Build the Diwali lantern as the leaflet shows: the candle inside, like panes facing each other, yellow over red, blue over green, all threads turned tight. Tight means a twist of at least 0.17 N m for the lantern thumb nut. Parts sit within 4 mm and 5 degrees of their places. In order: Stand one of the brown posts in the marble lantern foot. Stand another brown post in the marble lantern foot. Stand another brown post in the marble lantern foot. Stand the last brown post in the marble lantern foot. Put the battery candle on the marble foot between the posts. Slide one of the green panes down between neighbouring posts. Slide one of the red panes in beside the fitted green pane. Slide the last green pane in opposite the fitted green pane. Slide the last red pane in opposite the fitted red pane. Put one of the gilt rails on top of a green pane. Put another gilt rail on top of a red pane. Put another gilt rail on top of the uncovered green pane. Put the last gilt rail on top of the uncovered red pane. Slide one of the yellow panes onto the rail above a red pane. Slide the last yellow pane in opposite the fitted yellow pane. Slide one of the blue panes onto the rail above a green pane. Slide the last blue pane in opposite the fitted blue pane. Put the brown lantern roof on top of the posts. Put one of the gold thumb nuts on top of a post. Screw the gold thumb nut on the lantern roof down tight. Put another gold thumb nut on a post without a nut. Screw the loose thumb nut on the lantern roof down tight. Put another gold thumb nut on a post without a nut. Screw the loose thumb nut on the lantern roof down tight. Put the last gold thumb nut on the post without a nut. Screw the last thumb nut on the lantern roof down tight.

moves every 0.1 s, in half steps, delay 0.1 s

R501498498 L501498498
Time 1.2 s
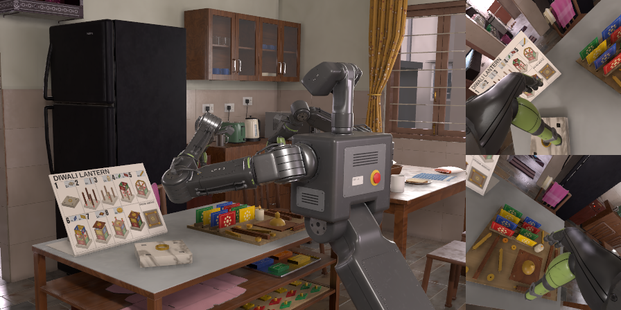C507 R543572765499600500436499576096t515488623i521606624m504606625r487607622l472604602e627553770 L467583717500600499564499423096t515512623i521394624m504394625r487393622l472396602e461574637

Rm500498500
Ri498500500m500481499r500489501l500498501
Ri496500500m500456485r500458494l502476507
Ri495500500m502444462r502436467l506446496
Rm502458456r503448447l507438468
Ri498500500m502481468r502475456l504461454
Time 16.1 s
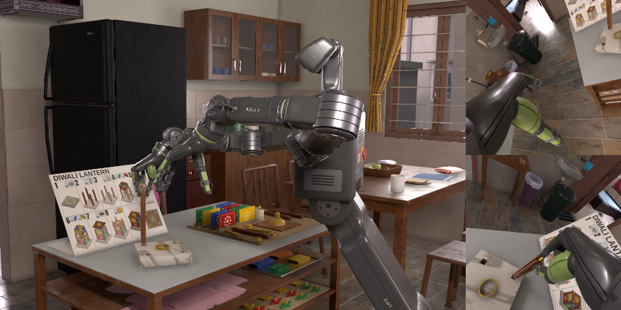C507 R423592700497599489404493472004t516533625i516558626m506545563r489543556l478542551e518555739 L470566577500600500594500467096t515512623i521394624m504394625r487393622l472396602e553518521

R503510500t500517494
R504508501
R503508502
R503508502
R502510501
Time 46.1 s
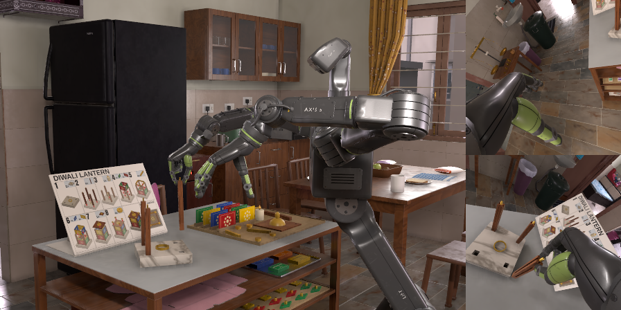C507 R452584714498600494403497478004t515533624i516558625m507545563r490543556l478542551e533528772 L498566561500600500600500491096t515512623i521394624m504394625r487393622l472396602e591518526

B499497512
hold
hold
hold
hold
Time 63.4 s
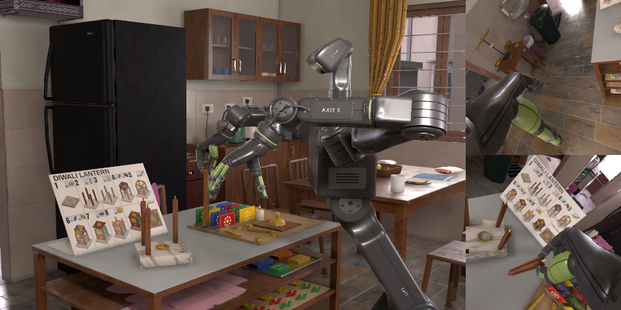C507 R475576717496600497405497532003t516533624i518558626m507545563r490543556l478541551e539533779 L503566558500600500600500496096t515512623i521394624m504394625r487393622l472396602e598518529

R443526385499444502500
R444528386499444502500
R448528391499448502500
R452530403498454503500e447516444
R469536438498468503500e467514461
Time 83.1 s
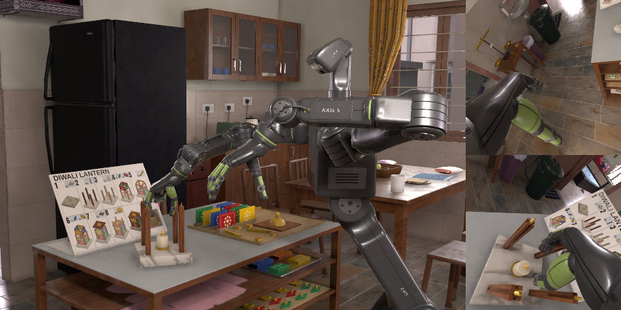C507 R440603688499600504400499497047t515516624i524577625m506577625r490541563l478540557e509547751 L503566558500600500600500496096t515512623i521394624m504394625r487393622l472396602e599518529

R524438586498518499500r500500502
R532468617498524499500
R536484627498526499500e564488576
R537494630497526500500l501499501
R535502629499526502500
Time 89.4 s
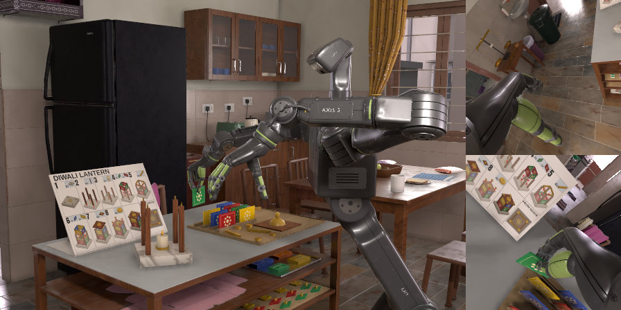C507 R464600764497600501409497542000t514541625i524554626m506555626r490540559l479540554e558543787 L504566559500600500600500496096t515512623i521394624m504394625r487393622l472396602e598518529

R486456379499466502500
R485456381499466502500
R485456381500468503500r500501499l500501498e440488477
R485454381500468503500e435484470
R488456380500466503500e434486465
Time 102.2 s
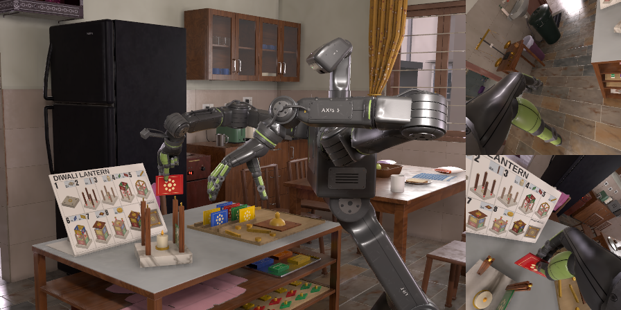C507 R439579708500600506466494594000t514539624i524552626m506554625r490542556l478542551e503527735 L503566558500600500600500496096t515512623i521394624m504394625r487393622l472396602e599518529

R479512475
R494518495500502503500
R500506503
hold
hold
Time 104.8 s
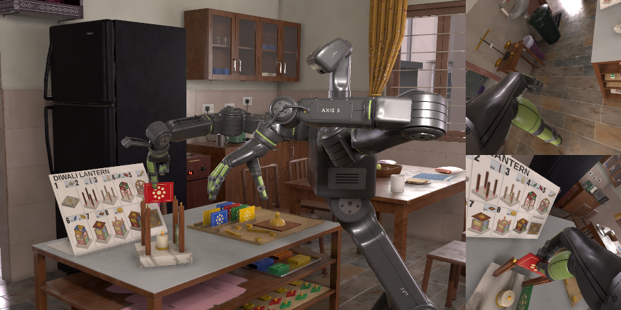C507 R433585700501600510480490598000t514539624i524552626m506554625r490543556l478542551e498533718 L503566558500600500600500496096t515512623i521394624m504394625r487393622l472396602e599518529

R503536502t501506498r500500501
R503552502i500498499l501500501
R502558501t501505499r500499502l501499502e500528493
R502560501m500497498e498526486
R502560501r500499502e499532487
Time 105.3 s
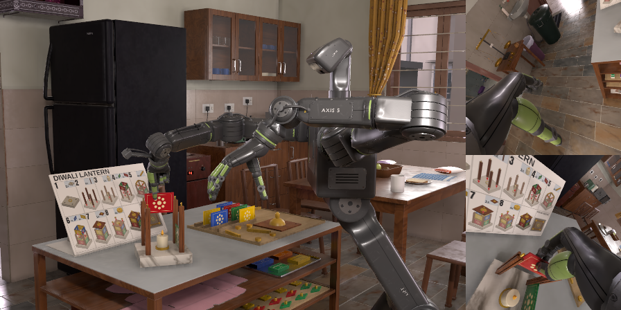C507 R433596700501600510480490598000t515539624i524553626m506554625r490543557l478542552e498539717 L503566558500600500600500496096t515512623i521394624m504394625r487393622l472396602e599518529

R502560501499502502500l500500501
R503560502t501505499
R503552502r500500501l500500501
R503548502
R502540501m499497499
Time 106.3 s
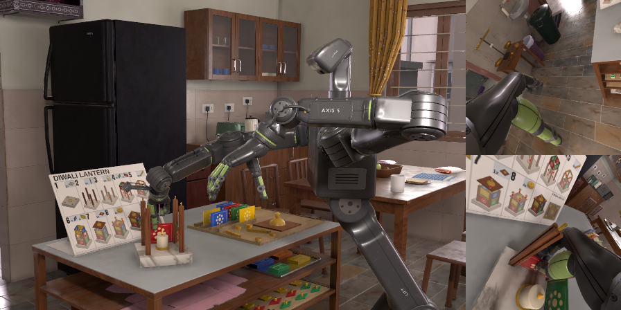C507 R433622700501600510481491598000t515539625i524553626m506555625r490541560l478541554e499554711 L503566558500600500600500496096t515512623i521394624m504394625r487393622l472396602e599518529

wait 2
Rt500502499i500499500m500499499
Rt501500500i500500501m500499500
R503496502t500498500i500502500m500502500
Rt500496500i500504499m500504500
Rt500492500i500511500m500509500r500500501l500500501
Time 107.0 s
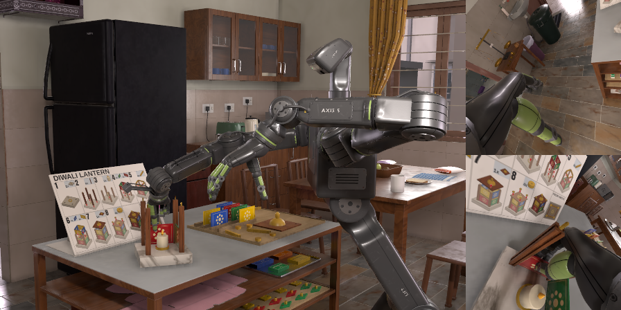C507 R433622700500600510481491598002t515538625i525554627m506555626r490541560l478541554e499554711 L503566558500600500600500496096t515512623i521394624m504394625r487393622l472396602e598518529

Ri500511500m500506500r500500502l500500502
Rt501496499i499506499m500503500l500500503
Rt501500500i499500499r500500502l500500502
Rr500500502l500500502
Ri500499500r500500502
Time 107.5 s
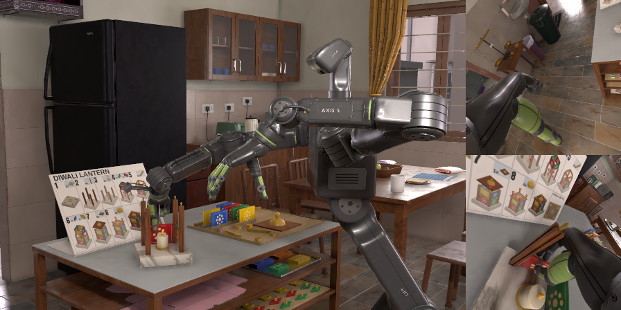C507 R433622700500600510481491598016t515531624i524563626m506562625r490541562l478541557e499554711 L503566558500600500600500496096t515512623i521394624m504394625r487393622l472396602e599518529

Rr500500502
Rr500500502
R502488501l501499501
R502468501r500499501
R502438501
R503408502l500499501e494440518
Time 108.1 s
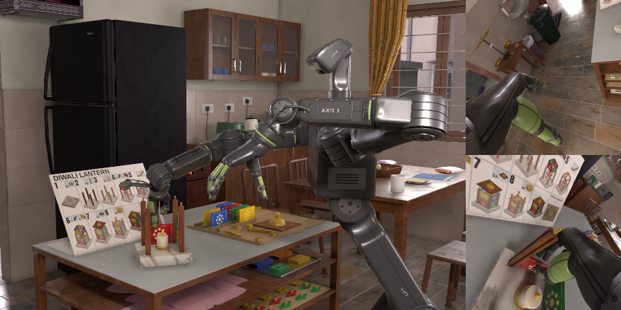C507 R433617700500600510481491598015t515532625i524562626m506562625r490540566l478540559e499552712 L503566558500600500600500496096t515512623i521394624m504394625r487393622l472396602e599518529

R505388504
R505382506
R518414526498496499500
R543466560498488499500l501500500e520454596
R562508589498484499500e532466622
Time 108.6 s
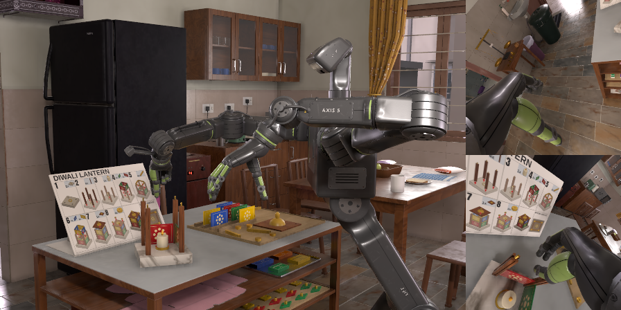C507 R435592704500600509478491597015t515532625i524562626m506562625r490540566l478539559e499536721 L503566558500600500600500496096t515512623i521394624m504394625r487393622l472396602e599517529

R573522604497482498500e547480630
R574522606497482498500e559490627
R577524602497482498500e571496620
R575524601497480498500
R577524602497480498500
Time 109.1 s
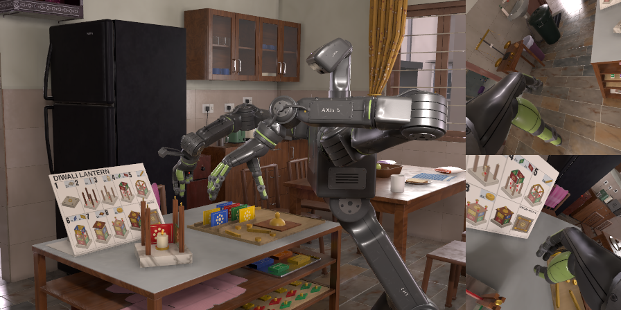C507 R454598731499600507462493592015t515532625i524562626m506562625r490540566l479539559e513531755 L503566559500600500600500496096t515512623i521394624m504394625r487393622l472396602e599518529

R575522604496482499500
R574522606496482499500
R574522606497480498500
R575524604498480499500
R575524601497482500500
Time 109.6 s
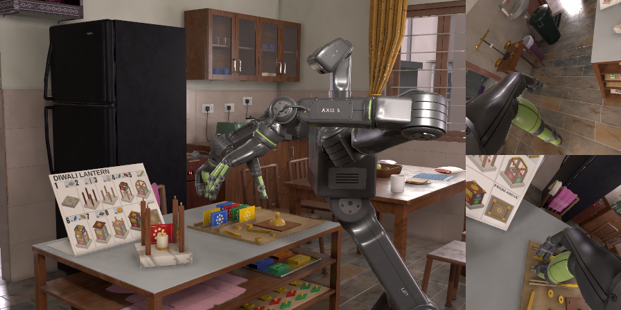C507 R474604760499600504445496584015t515532625i524562626m506562625r490540566l479539559e542535781 L503566559500600500600500496096t515512623i521394624m504394625r487393622l472396602e598518529

R575524601496482499500
R575522604497480498500
R574522603498480499500
R572524602497482500500
R568526596497484500500e604520486
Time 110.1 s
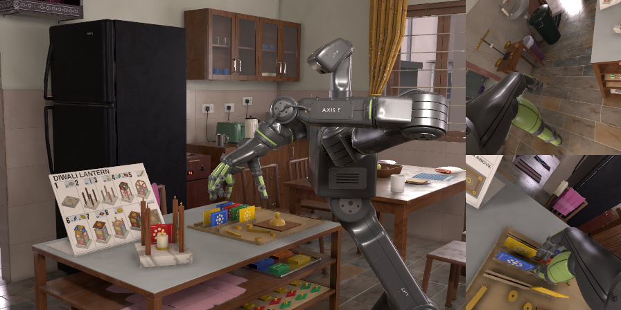C507 R494611788499600501431498572015t515532625i524562626m506562625r490540566l479539559e580542790 L504566559500600500600500496096t515512623i521394624m504394625r487393622l472396602e598518529

R557526581498486499500e577514486
R534532549500490500500e536508491
R512532521
R501520506
R500506500500500500500
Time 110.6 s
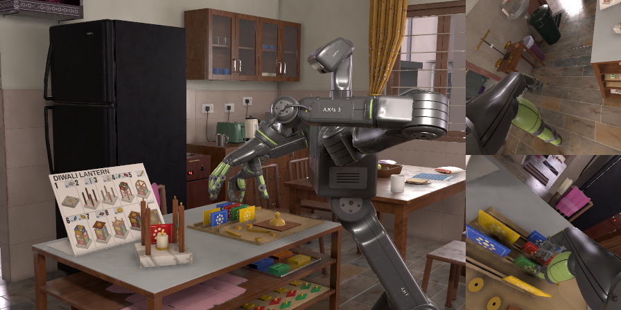C507 R504619803499600500425499566015t515532625i524562626m506562625r490540566l479539559e596545787 L504566559500600500600500496096t515512623i521394624m504394625r487393622l472396602e598517529

hold
hold
hold
hold
R497498498
R495498496
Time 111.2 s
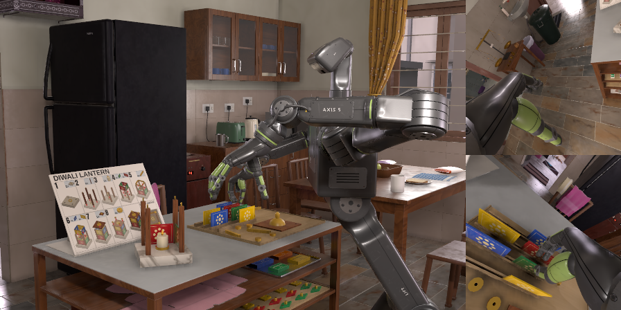C507 R505620803498600500425499566015t515532625i524562626m506562625r490540566l479539559e596545787 L504566559500600500600500496096t515512623i521394624m504394625r487393622l472396602e598517529

hold
hold
R498510499t500501500i500499500m500499500
R500522500
R500528500
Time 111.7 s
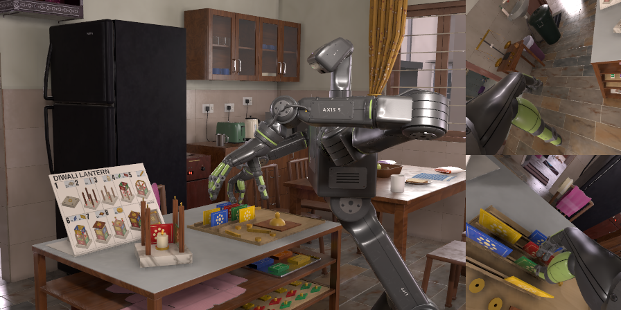C507 R504621802498600500425499566014t515532625i524561626m506562625r490540566l479539559e595545788 L504566559500600500600500496096t515512623i521394624m504394625r487393622l472396602e598517529

R500526500
R500524500
R498522499
R500512500
R501504498
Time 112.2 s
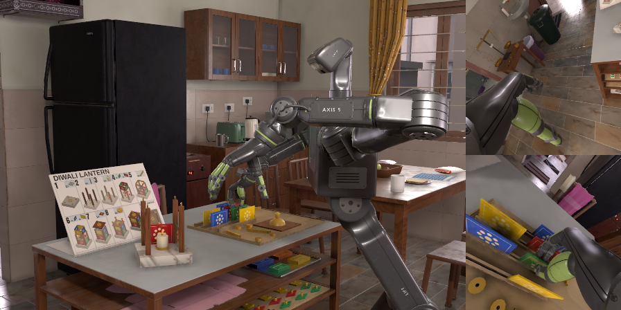C507 R504628802499600500425499566013t515533625i524561625m506561625r490540566l479539559e591544788 L504566559500600500600500496096t515512623i521394624m504394625r487393622l472396602e598517529

hold
hold
Rt500506500i500495500m500495500
hold
Rt500506500i500494500m500495500
Rt500506500i500494500m500495500
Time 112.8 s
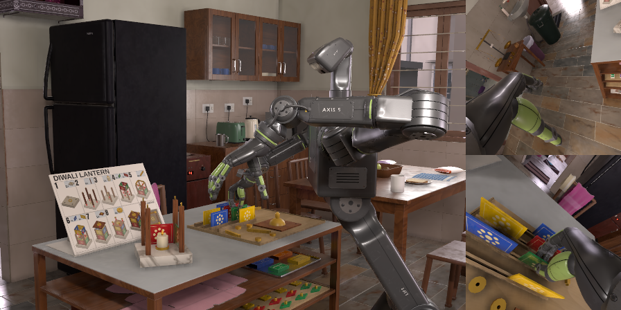C507 R504629802498600500425499566006t515537625i524557626m506558625r490540566l479539559e591544788 L504566559500600500600500496096t515512623i521394624m504394625r487393622l472396602e598517529

R498494499t500505500i500494500m500495500
R500478500t500503499i500498499m500497500
R500458500t500508497i499497498m500499498
R498432496t501513495i498495497m500497497r500500497l500500498
R492414487500496500500i499498498l501500497
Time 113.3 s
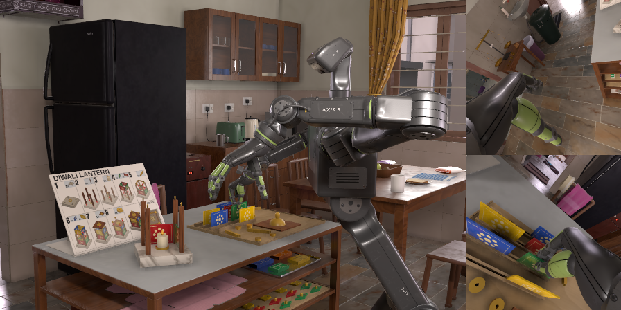C507 R504624803498600500425499566000t515538626i524552626m506554626r490540566l479539559e594544788 L504566559500600500600500496096t515512623i521394624m504394625r487393622l472396602e598517529

R473412456500488500500t502512496i500500499r500500497
R450418422502482501500i500499499r500500497l501501497
R437426403502478501500
R432434396500476500500i500499498r500500497l500500498
R430440395500474500500r500500497l500500498
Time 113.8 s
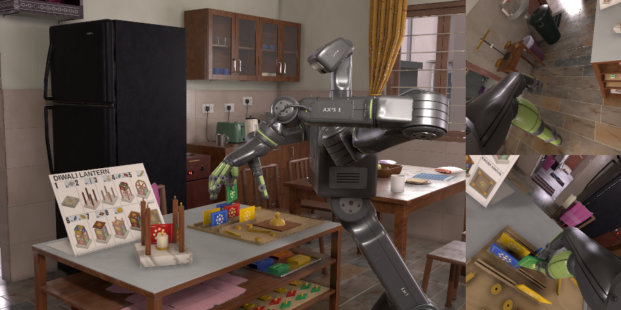C507 R495602788497600501417497556000t514539625i523551626m506555625r490540561l479540555e592543788 L504566559500600500600500496096t515512623i521394624m504394625r487393622l472396602e598517529

R433444395500474503500
R434448393500476503500t502510497i499496498r500501497l500501498
R433450392500474500500
R429452390500474500500
R429456390500474503500i498494498r500501499l500501499
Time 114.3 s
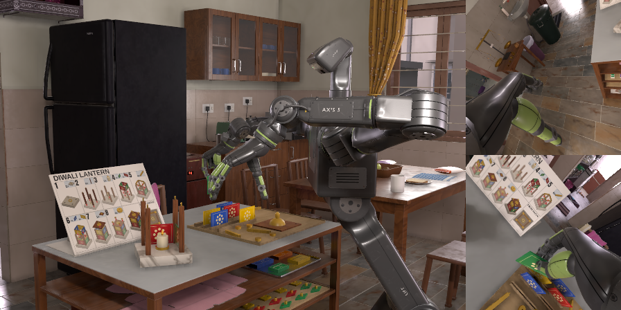C507 R477587759496600501406496535000t516541625i525554626m506555625r490540558l479540552e568538789 L504566559500600500600500496096t515512623i521394624m504394625r487393622l472396602e598517529

R430462388500474503500e396470469
R430466388500472503500e399466462
R430468388500472503500m500495498r499501499l500501499e400466450
R430474388500474503500
R429480387500474503500
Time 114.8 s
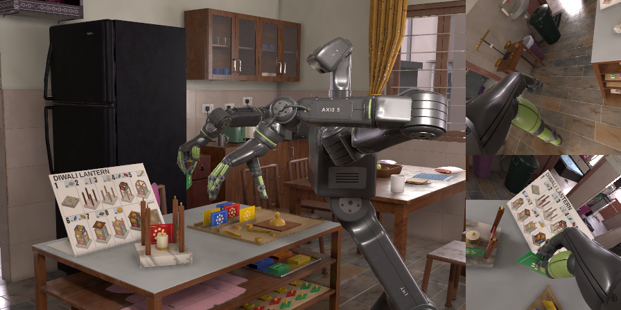C507 R458577728495600500401495510000t516541625i524554626m506555625r490541557l478542551e540530780 L503566559500600500600500496096t515512623i521394624m504394625r487393622l472396602e598518529

R429484387500472503500
R430490385500472503500
R429494387500472503500e422494414
R431498391499474504500e430496410
R440502402499476504500
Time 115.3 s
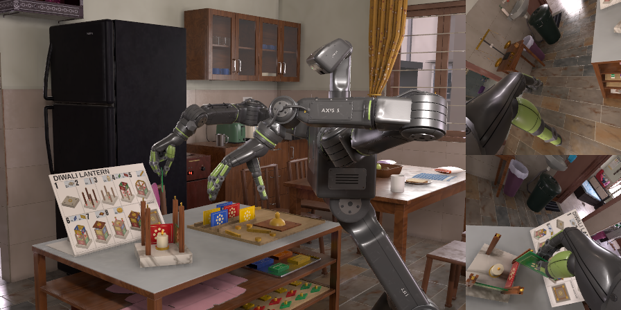C507 R438574696494600500401494484000t516541625i524554626m507555625r490542556l478542551e516527759 L503566558500600500600500496096t515512623i521394624m504394625r487393622l472396602e598518529

R461518435500484503500
R481530472500492503500
R495522496
R501508506
hold
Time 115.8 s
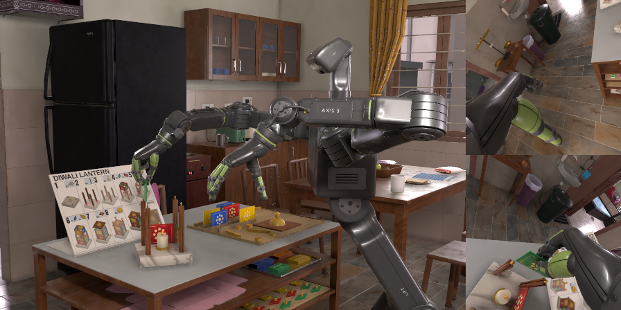C507 R428579680492600500404493471000t516541625i524554626m507555625r490542556l478542551e507530745 L503566558500600500600500496096t515512623i521394624m504394625r487393622l472396602e599518529

hold
hold
hold
hold
R505498506
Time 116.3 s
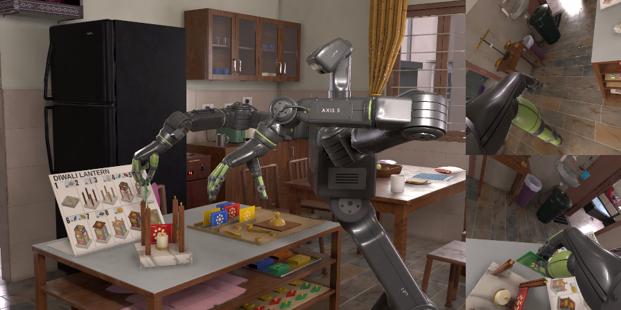C507 R428579680492600499404492472000t516541625i524554626m507555625r490542556l478542551e507530745 L503566558500600500600500496096t515512623i521394624m504394625r487393622l472396602e599518529

hold
hold
R502496501
hold
R503502502498502499500
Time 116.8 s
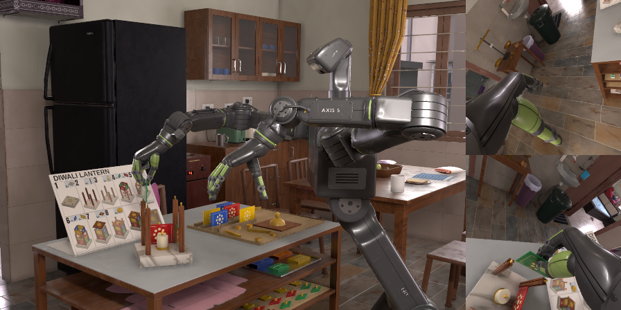C507 R428579681492600499404492472000t516541625i524554626m507555625r490542556l478542551e507530746 L503566558500600500600500496096t515512623i521394624m504394625r487393622l472396602e599518529

R503514502500504497500
R505520504501504496500
R503520502
R502516501
R502514501
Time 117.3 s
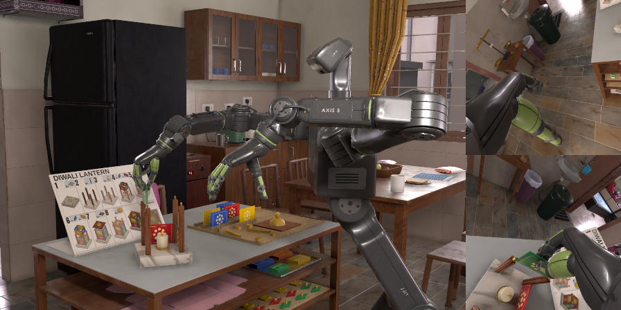C507 R429583681495600499404495474000t516541625i524554626m507555625r490542556l478542551e506532745 L503566558500600500600500496096t515512623i521394624m504394625r487393622l472396602e599518529

R503510502
hold
hold
hold
R503510502500502500500t502508498i499496499m499496498r500501500
R502526504500504500500t502507498r500501501l501499501
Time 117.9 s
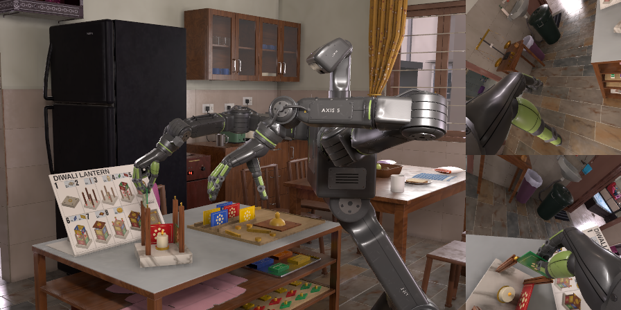C507 R429585681494600499404494474000t516541625i524554626m507555625r490542556l478542551e506533745 L503566558500600500600500496096t515512623i521394624m504394625r487393622l472396602e599518529

R503546502e496514495
R502556501t502506498m500497499r500500502l501499502
R502562501
R503564502i499496499r500499502l500499502
R503562502t501506498
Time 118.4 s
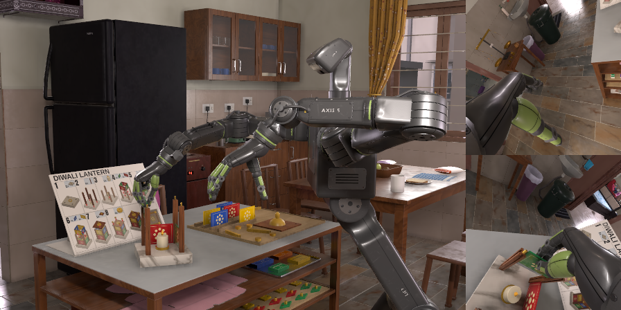C507 R429598681495600500403495476000t516540625i524554626m506555625r490542558l479541552e506539744 L503566558500600500600500496096t515512623i521394624m504394625r487393622l472396602e599518529

R502562501
R502556501r500500501
R502550504i499497498l501500501
R502544501t501506498e497520488
R502538501m500498499
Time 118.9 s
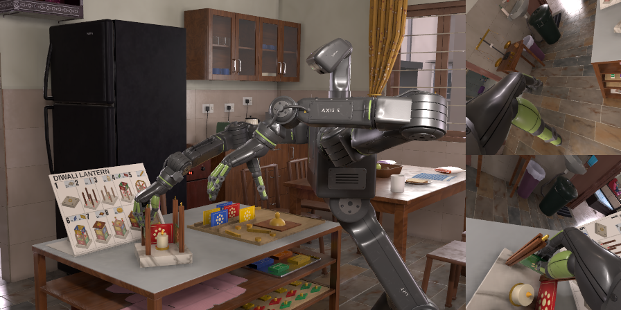C507 R428615681495600500403495476000t516540625i524554626m506555625r490542560l478540554e505548743 L503566558500600500600500496096t515512623i521394624m504394625r487393622l472396602e599518529

R502526501i500497499
R503520502
hold
hold
hold
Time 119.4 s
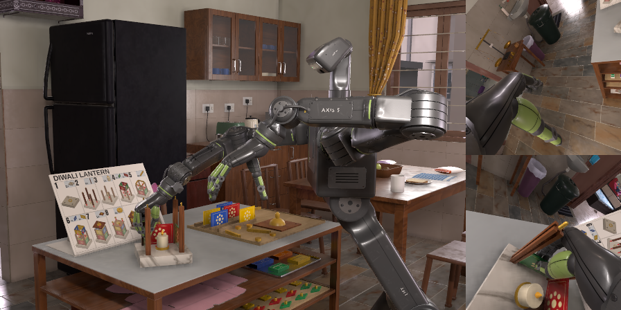C507 R428622681495600500403495476000t516540625i524554626m507555625r490542560l479540555e505552741 L503566558500600500600500496096t515512623i521394624m504394625r487393622l472396602e599517529

Rt501504499i499498499
Rt500501500i500499500m500499500
Rt500499500i500501500m500501500
Rt500497500i500503500m500504500
Rt500495500i500505500m500506500
Rt500492500i500507500m500507500r500500502l500500502
Rt499494500i500505500m500504500r500498503
Rr500498503l500500503
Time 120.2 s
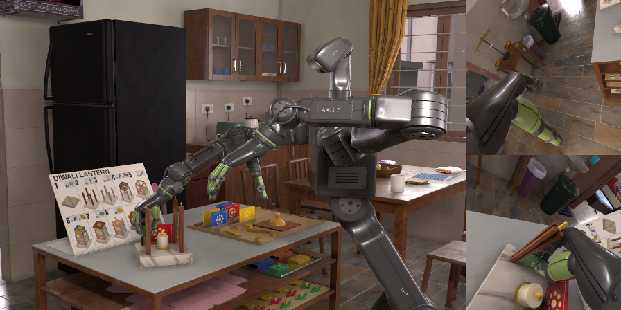C507 R428622681495600500403495476010t516535625i524559626m507561626r490542561l479540555e505552741 L503566558500600500600500496096t515512623i521394624m504394625r487393622l472396602e599517529

Ri499500500r500499503
Rm500499500l500500502
Rr500500502
hold
R502492501r500500501l500499501
R502474501
R500450503l501499501
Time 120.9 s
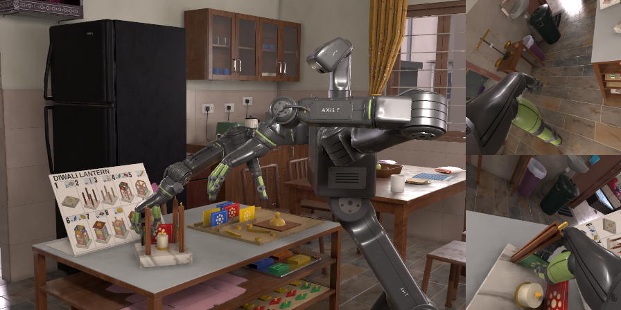C507 R428621681495600500403495476015t515531625i523562626m507562625r490540566l478540559e505551741 L503566558500600500600500496096t515512623i521394624m504394625r487393622l472396602e599517529

R500418503
R503392502e501438513
R507380507
R515388523500504500500
R536428563500514497500
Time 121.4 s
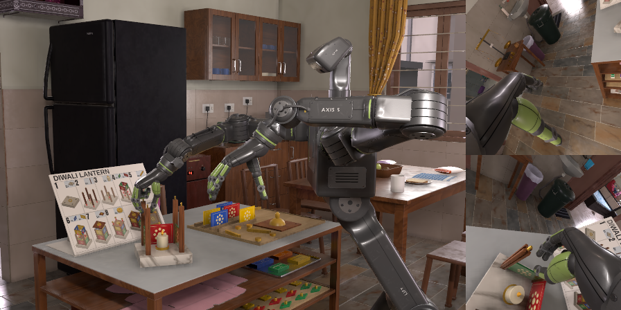C507 R429599681494600500403494476015t515531625i523562626m507562625r490540566l479539560e506539745 L503566558500600500600500496096t515512623i521394624m504394625r487393622l472396602e599517529

R555466601500522497500e551474579
R564486620498524499500
R566490624498526499500
R565494621500526497500
R565502619500526497500e585502574
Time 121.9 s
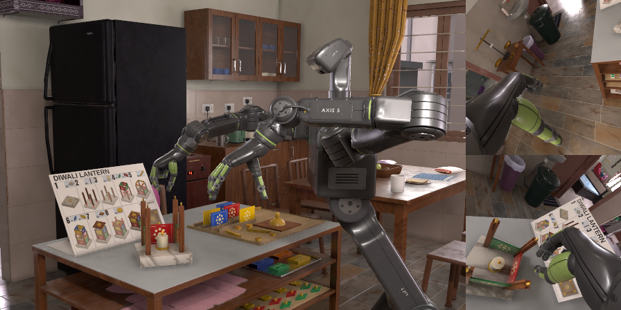C507 R442588707494600500400494494015t515531625i523562626m507562625r490540566l479539560e521533766 L503566559500600500600500496096t515512623i521394624m504394625r487393622l472396602e599518529

R564506620500526497500e587502563
R564510620500526497500e594506558
R566516620500526497500
R565514619500526497500
R565524619500524497500
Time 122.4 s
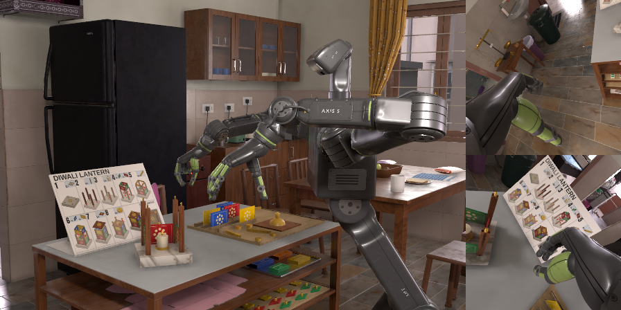C507 R459590739496600500402496519015t515531625i523562626m507562625r490540566l479539560e546535783 L503566558500600500600500496096t515512623i521394624m504394625r487393622l472396602e598518529

R562526616501524498500
R562530616501526498500
R561534613498526499500
R560538612498524499500
R560542612501524498500
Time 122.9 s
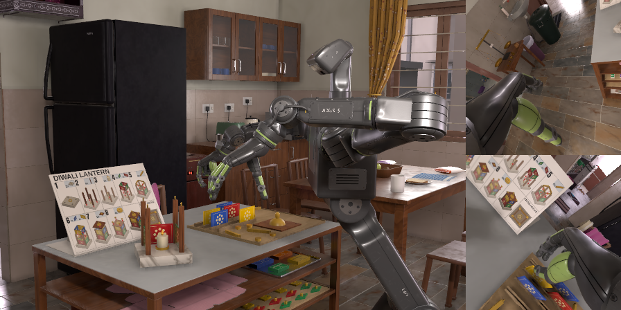C507 R476598771497600500409498541015t515531625i523562626m507562625r490540566l479539560e571541789 L504566559500600500600500496096t515512623i521394624m504394625r487393622l472396602e598518529

R560546612501524498500
R557548608498524499500
R554550603498522499500
R549550592501520498500
R531548559501514498500
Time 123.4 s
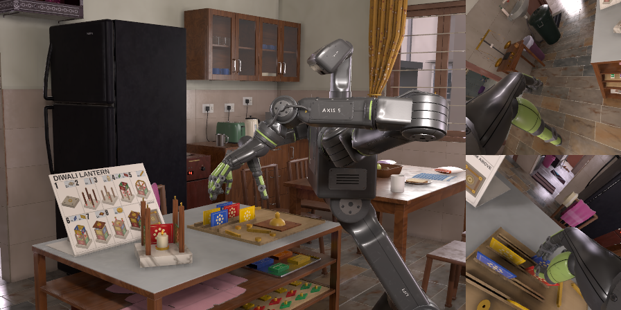C507 R492611801498600499420499560015t515531625i523562626m507562625r490540566l479539560e586542789 L504566559500600500600500496096t515512623i521394624m504394625r487393622l472396602e598518529

R516542526
R503524507
hold
hold
hold
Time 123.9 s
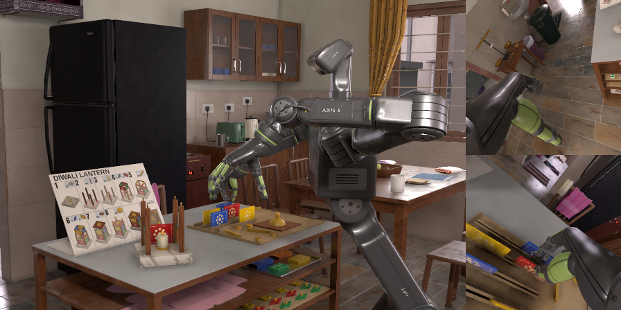C507 R496620810499600500424500565015t515531625i523562626m507562625r490540566l479539560e586542789 L504566559500600500600500496096t515512623i521394624m504394625r487393622l472396602e598518529

hold
hold
R496498495
hold
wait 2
R500510500t500501500i500499500m500499500
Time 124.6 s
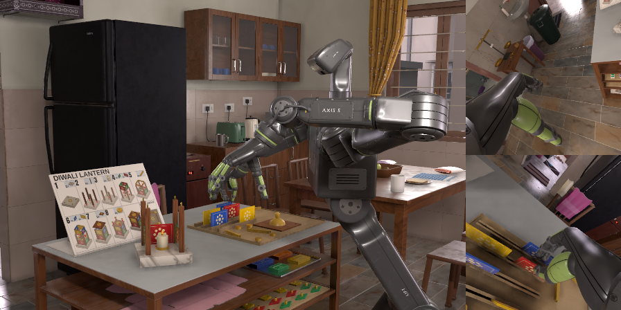C507 R496620809499600500424499565015t515531625i523562626m507562625r490540566l479539560e586542789 L504566559500600500600500496096t515512623i521394624m504394625r487393622l472396602e598518529

R500522500
R498528499500502500500
R500528500
R500524500
R501522498
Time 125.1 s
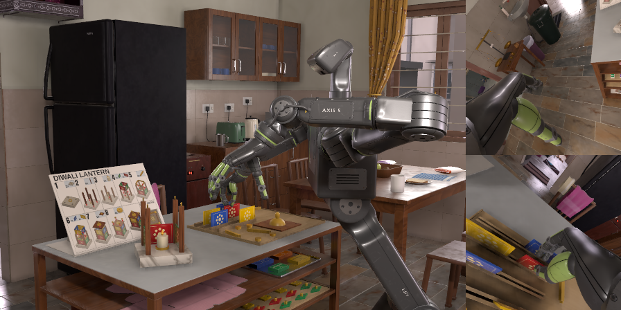C507 R496625809499600500425500566013t515532625i523561626m507561625r490540566l479539560e583542789 L504566559500600500600500496096t515512623i521394624m504394625r487393622l472396602e598518529

hold
R501502498
hold
hold
Rt500506500i500494500m500495500
hold
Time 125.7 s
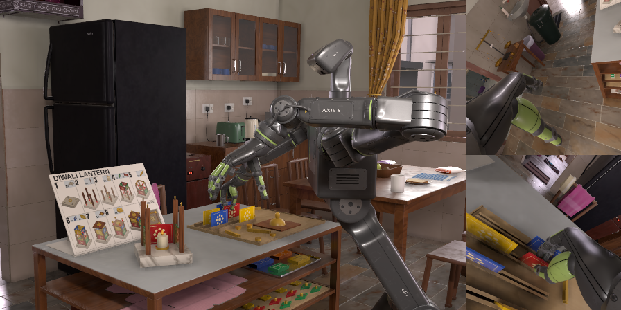C507 R496628809499600500425499566013t515532625i523561626m507561625r490540566l479539560e582542790 L504566559500600500600500496096t515512623i521394624m504394625r487393622l472396602e598518529

Rt500507500i500494500m500494500
Rt500506500i500494500m500494500
R498488499t500503499i500497499m500498499
R498472499t500506497i499496498m499498498r500500499l500500499
R498452499t501511496i499495497m499496497r500500497l500500497
